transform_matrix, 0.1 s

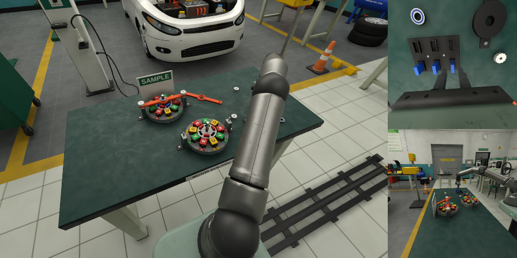R 531 -499 71, 0 0 -100, -1 100 0, 27. Camera 4 119 671, 60 -26 -76, -40 -91 0
matrix: -1.000 -0.010 0.003 0.531 -0.010 1.000 0.004 -0.499 -0.003 0.004 -1.000 0.071; gripper: 0.027

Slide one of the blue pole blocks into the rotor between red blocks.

matrix: -1.000 -0.007 0.004 0.531 -0.007 1.000 0.004 -0.499 -0.004 0.004 -1.000 0.069
